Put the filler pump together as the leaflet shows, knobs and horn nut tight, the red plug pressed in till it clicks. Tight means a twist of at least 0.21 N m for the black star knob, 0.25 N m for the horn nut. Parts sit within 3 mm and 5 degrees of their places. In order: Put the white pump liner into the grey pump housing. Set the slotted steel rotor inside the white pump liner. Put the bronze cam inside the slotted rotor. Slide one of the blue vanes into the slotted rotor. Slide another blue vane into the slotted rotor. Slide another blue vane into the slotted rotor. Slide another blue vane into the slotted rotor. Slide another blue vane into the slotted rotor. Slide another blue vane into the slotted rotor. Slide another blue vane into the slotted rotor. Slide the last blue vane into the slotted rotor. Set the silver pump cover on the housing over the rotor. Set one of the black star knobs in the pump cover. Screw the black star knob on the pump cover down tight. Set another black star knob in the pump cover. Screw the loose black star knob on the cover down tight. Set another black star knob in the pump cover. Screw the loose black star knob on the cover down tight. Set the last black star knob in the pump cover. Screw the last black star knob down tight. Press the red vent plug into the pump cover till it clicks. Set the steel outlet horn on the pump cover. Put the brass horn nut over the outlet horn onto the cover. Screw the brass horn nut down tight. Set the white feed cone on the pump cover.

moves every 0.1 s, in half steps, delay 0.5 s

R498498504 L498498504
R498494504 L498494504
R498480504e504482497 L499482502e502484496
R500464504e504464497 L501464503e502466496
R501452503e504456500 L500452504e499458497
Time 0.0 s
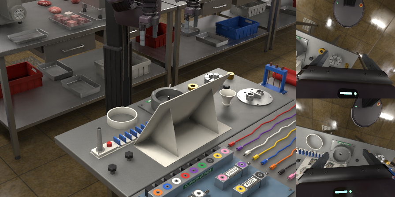C529 R504678709500600500548500588110e434597736 L562690786500600500548500588110e553582857

R498450504e504456502 L498450504e497458501
R498452504e503458499 L498454504e499460497
R499456502e504460497 L498458504e502460496
R499460502e504460497 L499460502e502462496
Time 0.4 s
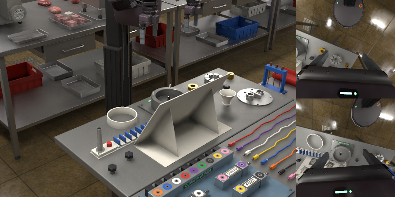C529 R504674709500600500548500588110e434596736 L562687786500600500548500588110e553580857

R498464504e504462497 L499464502e503464495
R498474504e502466492 L500476504e505466489
L500490504
L498498504
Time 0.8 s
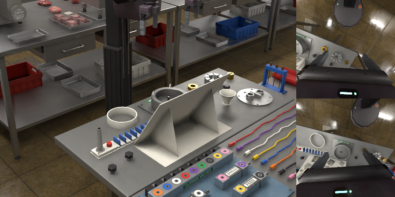C529 R504664709500600500548500588110e434586737 L562676786500600500548500588110e552571858

hold
hold
hold
hold
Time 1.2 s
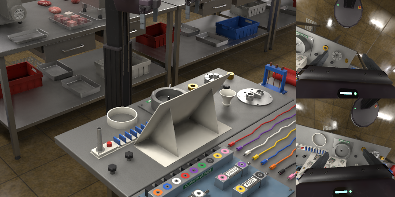C529 R504657709500600500548500588110e434578736 L562670786500600500548500588110e553562857

B502495497
B505488493
B508480489
B511473485
B514466482
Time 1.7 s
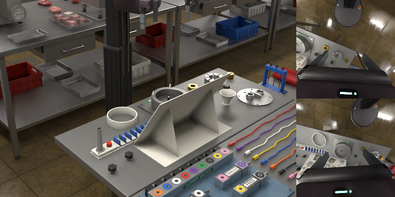C529 R504658709500600500548500588110e434578736 L562670786500600500548500588110e553562857

B516460479
B518455476
B519452473
B520449471
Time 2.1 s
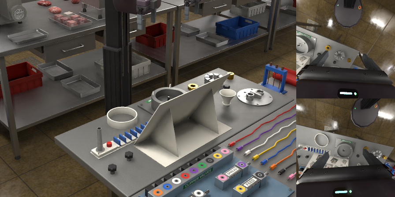C529 R499657700499600500551500586110e430577729 L560670775500600500551500586110e553562846

B521446471
B522445470
B522445470
B521446470
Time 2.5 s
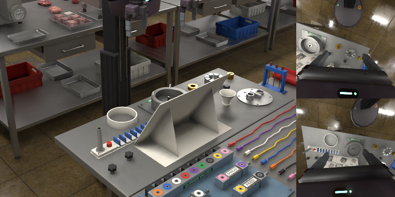C529 R486658678500600500557500582110e419578712 L552670748500600500557500582110e550562819

B520448472
B519451473
B518455475
B516460478
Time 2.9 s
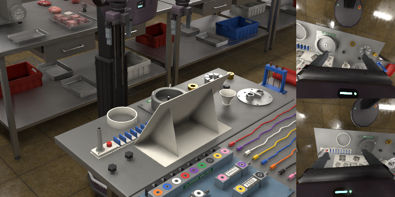C529 R470658655500600500564500577110e408578697 L541670720500600500564500577110e546562795

B514466481
B511472485
B509479488
B506486492
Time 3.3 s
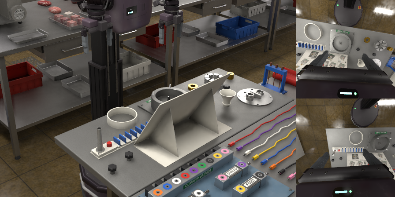C529 R450658632500600501570500571110e392578680 L527670691500600501570500571110e539562765

B503494496
hold
hold
hold
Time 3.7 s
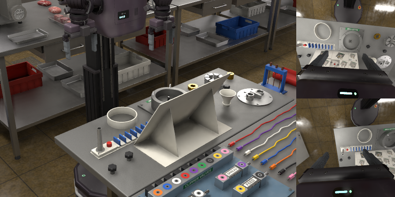C529 R437658619500600501574500567110e381577669 L517670673500600501574500567110e532562745

hold
hold
R498498500 L498498500
R500486504e502488498 L502488504e500490498
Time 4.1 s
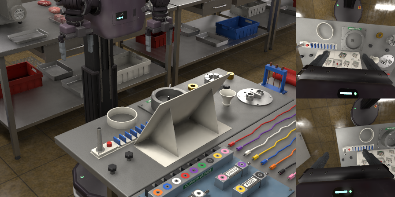C529 R435657617500600500575500566110e378577666 L516670670500600500575500566110e531561741

R501470506e502472496 L503472508e500474498
R501458508e502460496 L501458508e500462498
R501450506e504456498 L500450504e498458500
R500448504e506456501 L500448502e498460500
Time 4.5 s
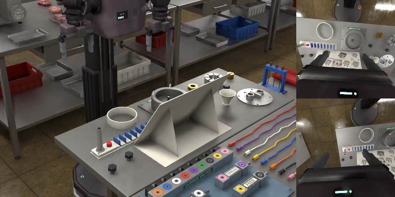C529 R435658617500600501575500566110e378578666 L515670670500600500575500566110e531562740

R500456502e504458498 L500456502e498462498
R500462502e503462494 L500464502e501464494
R500462502e503462494 L500464502e501464494
R500460504e502460496 L500460504e498462496
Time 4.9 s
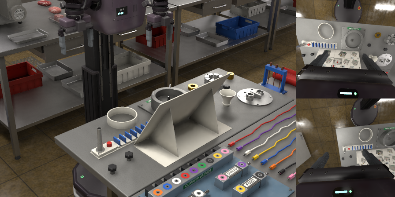C529 R435650617500600500575500566110e378572666 L516663670500600500575500566110e531556741

R500460504e502460496 L501460506e498460496
R499466506e501462494 L501468506e501464492
R500480504e501472492 L500480504e501474488
hold
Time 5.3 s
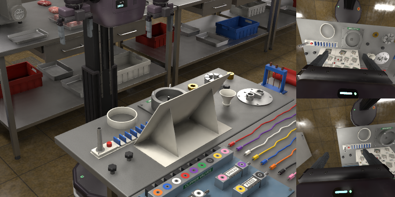C529 R435640617500600501575500566110e378561667 L515652670500600500575500566110e530545741

hold
R502498504
hold
hold
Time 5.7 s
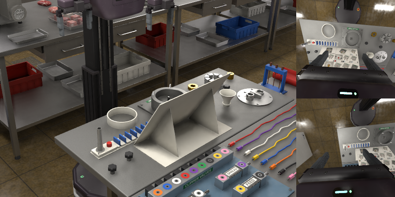C529 R435633617500600500575500566110e378554666 L516645670500600500575500566110e531538741

B496500500
B484500500
B469500500
B456500500
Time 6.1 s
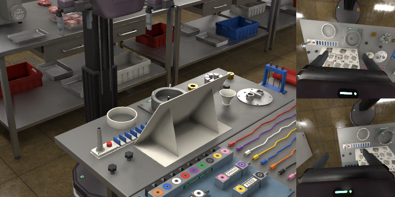C529 R435633617500600501575500566110e378553666 L516645670500600500575500566110e531537740

B448500499
B447501499
B452501500
B463500500
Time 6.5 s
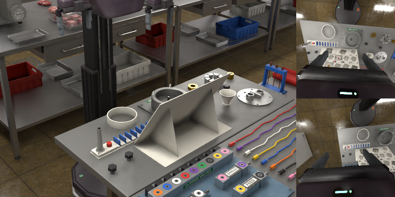C529 R434634619499600501575500566110e376553668 L514646672499600501575500566110e529537742

B479499500
hold
hold
hold
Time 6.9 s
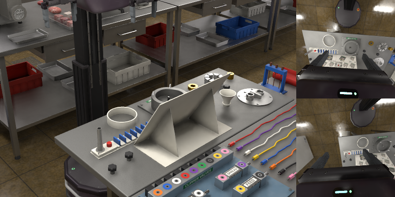C529 R415632639500600500575500566110e361553686 L496644692501600500575500566110e515537759

hold
hold
hold
hold
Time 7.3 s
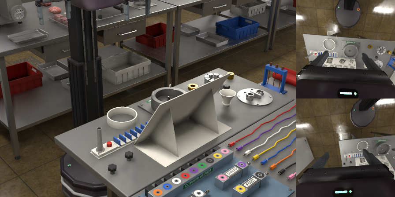C529 R411633644500600500575500566110e355553692 L492645697500600500575500566110e507537766

hold
hold
hold
B497500500
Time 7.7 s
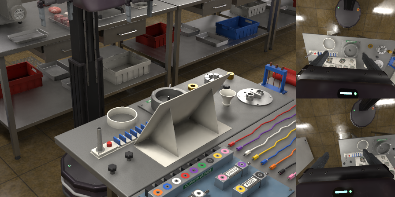C529 R412633643500600500575500566110e355553692 L493645696500600500575500566110e508537766

B487500500
B472500500
B459500500
L488492517 B450500500
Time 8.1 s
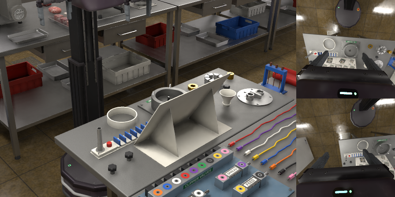C529 R412633643500600501575500566110e355553692 L493645695500600500575500566110e508537766

B447500500
B451500500
B462500500
R513504489 B477500500
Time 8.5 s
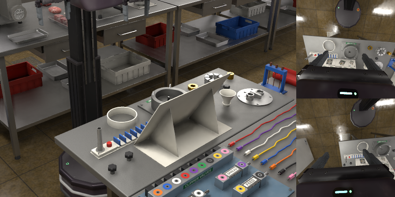C529 R406633650499600501575500566110e347553702 L486646703500600501575500566110e500537775

B492500500
hold
hold
hold
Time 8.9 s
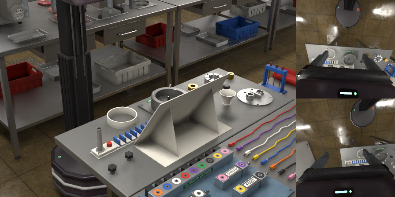C529 R390632668500600500575500566110e336553714 L470644721501600500575500566110e489537788

hold
hold
hold
hold
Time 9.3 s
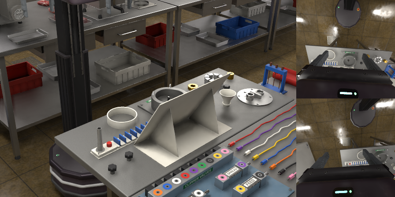C529 R389633668500600501575500566110e333553717 L470645721500600500575500566110e485537791

hold
hold
L502500502
B505500500
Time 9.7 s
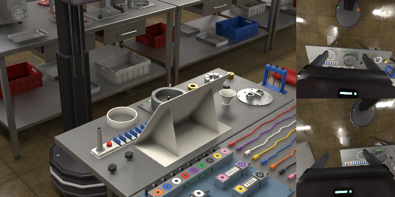C529 R389633669500600500575500566110e332553719 L469645722500600500575500566110e485537792

R495496510 B512500500
B520500500
B527500500
B534501500
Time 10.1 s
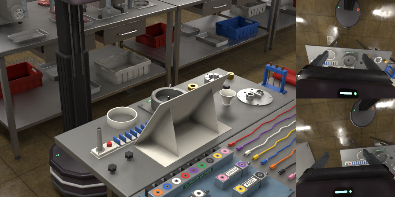C529 R389633668500600501575500566110e332553718 L470645721500600500575500566110e485537792

B540501501
B544500501
B547500500
B549500500
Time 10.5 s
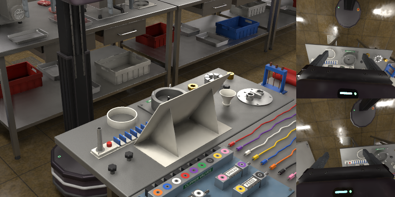C529 R392633666500600500575500566110e335553714 L473645718500600500575500566110e488537788

B550501500
B549501501
B548500501
B545500500
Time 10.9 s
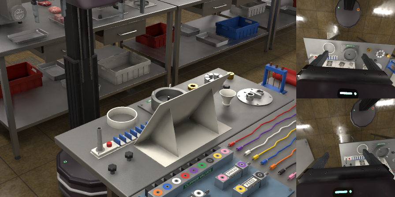C529 R406633650500600501575500566110e347553701 L487645703500600500575500566110e500537775

B541500500
B536500500
B530500501
B522500500
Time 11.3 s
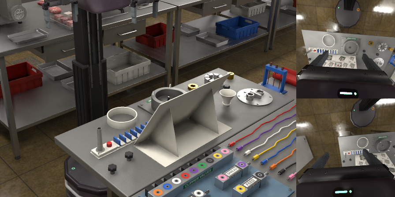C529 R423633632500600500575500566110e365553681 L503645685500600500575500566110e518537755

B515500500
B508500500
hold
hold
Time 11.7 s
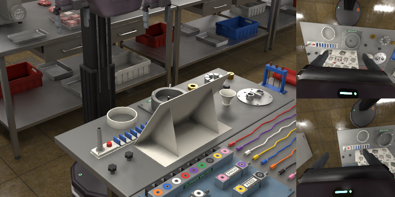C529 R433633620500600501575500566110e374553671 L513645674500600501575500566110e527537746

hold
hold
hold
hold
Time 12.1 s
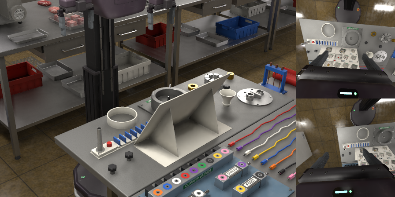C529 R437633616500600501575500566110e379553666 L517645670500600500575500566110e532537740

hold
hold
hold
R499500506 L499500506
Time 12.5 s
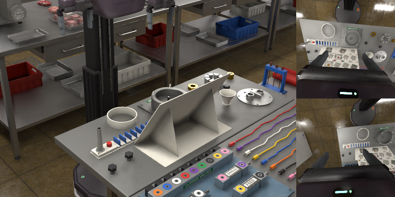C529 R436633617500600500575500566110e379553666 L516645670500600500575500567110e532537740

R500508504e505508494 L500508504e499512494
R502522502e504524496 L502524502e498526496
R502536502e502538496 L502538502e501540494
R500548502e501544494 L502548502e501544492
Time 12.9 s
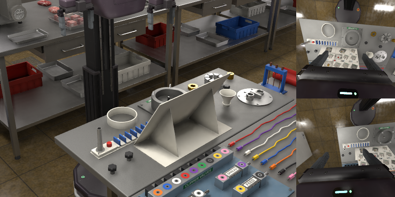C529 R436633616500600501575500566110e379553666 L517645670500600500575500566110e532537740

R500550504e501544494 L500548502e501544490
R500540504e502540496 L498542504e501542494
R500536504e502538496 L499538506e498540496
R499536506e502538496 L501536506e498540496
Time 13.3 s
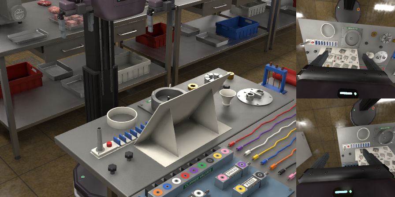C529 R436637617500600500575500566110e379556665 L517649670500600500575500567110e532540740

R499534506e502538496 L500534504e498540496
R500534504e504536498 L500534502e498540498
R502530502e506534501 L500532502e498540500
R500520502e506528501 L500520504e498532504
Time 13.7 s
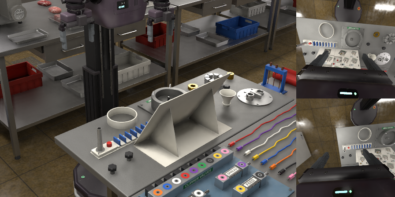C529 R436647616500600501575500566110e379565665 L517660670500600500575500566110e532549739

hold
hold
L502500504
hold
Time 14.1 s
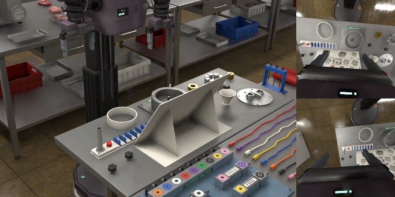C529 R436656617500600501575500566110e379574665 L517668670500600500575500566110e532558739

hold
L511510513500490500460e520508498
L523522529500478500460e544514503
L547542551498460500460e573526512
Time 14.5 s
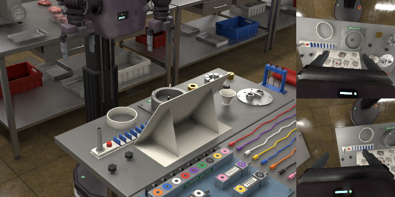C529 R436657617500600500575500566110e379577666 L517670670500600500575500566110e532561740

L569558572498440500500e594536522
L585568587500424500500e619560537
L594570598500416500460e639590559
L598570603500414500460e636616583
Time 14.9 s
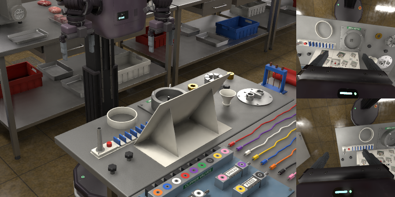C529 R436658616500600501575500566110e379577666 L519672672500600501569500572110e537563740

R500498504 L598570603500412500460e616632603
L598572603502412498460e584630617
L600572603502412498460
L598570603500412498469e514602630
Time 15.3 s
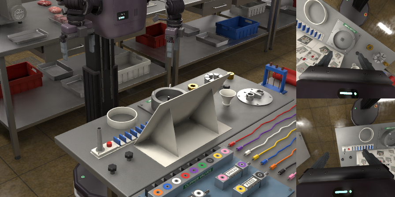C529 R436658617500600501575500566110e379578666 L537687690499600500521501598070e563577751

L596570601500412498500e495606628
L600572601500412498500e475600620
L600570597500412498500e465582599
L591570590500420498500e466552571
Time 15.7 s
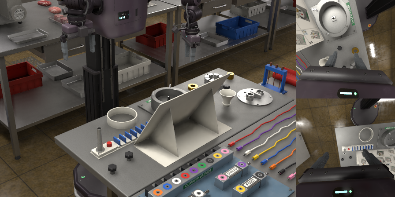C529 R437657617500600500575500566110e379578666 L556701710499600500462500593046e580598769

L576570576500432498500e473528543
L555566552500452498500e490516515
L535562530500472498500e502508496
Re502498498 L517546512500488498500e507506489
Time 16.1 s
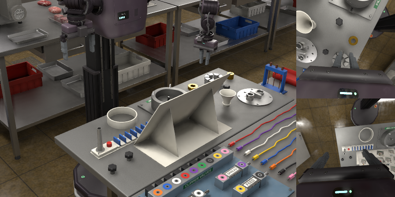C529 R437657617500600500575500566110e379578666 L578717732499600500412500548022e579621799

L504526502
L498512500
hold
L498498500498500500500
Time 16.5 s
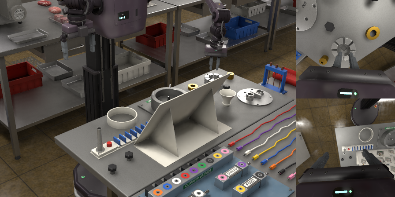C529 R437657617500600500575500566110e379578666 L592733747499600500400499505022e573630810

hold
hold
R498502500
R496506500500502498500
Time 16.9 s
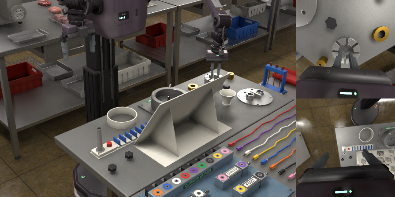C529 R437657617500600500575500566110e379578666 L594738748500600501400500502022e574631808

R492512497501504494500 L498498502
R490518497503504492500
R490526497503506492500
R490534495503508490500e474538483
R494542497505508488500e470548479
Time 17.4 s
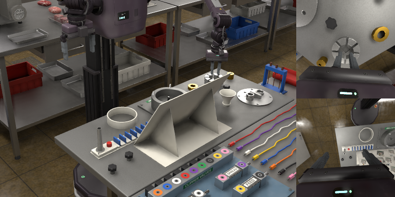C529 R437658617500600500575500566110e379578665 L594738748500600500400500502022e574631808

R498550500505506486500e472552479
R504558502508506485500e472560477
R513566507510506485500e477566473
R523572512509504487500e483572466
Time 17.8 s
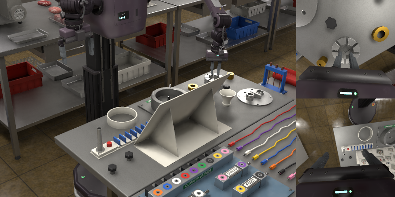C529 R435662616505600502577495564110e376582665 L594738748500600500400500502022e574631808

R534574520509500487500e488576463
R545576527509496487500e496578459
R555576534509494489500e507578456
R562574543509492491500e517578454
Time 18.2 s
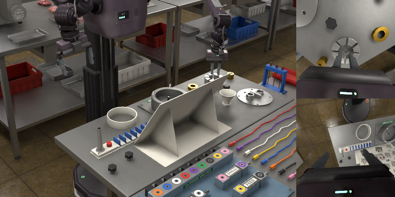C529 R435673616515599507579484559110e369594660 L594738748500600500400500502022e574630808

R567572549507488493500e525576450
R573566554504484496500e540566446
R570562560504480498500e550560443
R566558563502478500500e556552446 Le502500496
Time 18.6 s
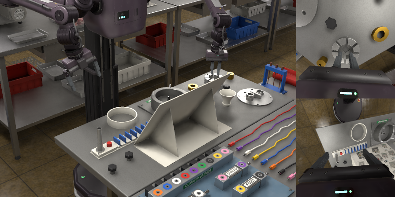C529 R443690619525596514577471557110e366610653 L594738748500600500400500502022e574630808

R560550561498476502500e564542446
R552544556494474503500e566526451
R540542555491474505500e573518453
R529538547489474507500e571508459
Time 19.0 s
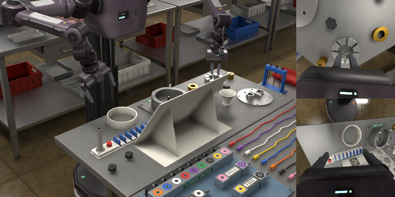C529 R458706629528593522570464562110e372626642 L594738748500600500400500502022e574630808

R518534536487474507500e572502465
R511530527485476508500e570494469
R504528519483478508500e565490475
R497524508481480508500e560486480
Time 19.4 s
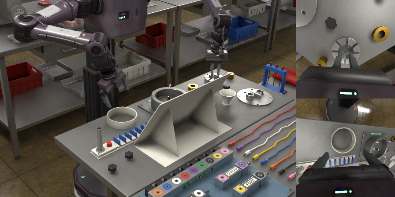C529 R474720644521594526556466576110e390636628 L594738748500600500400500502022e574631809

R494520501483482508500e556478482
R492516497485484506500e550478487
R491512493485486506500e541482490
R491508491487488505500e535482494
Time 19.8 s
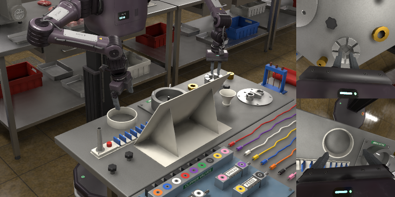C529 R478727651511598519542478588110e405635621 L594738748500600500400500502022e574631809

R491506491490492503500e524486497
R493504493494494503500e517496496
R494502497496496502500e512496497
hold
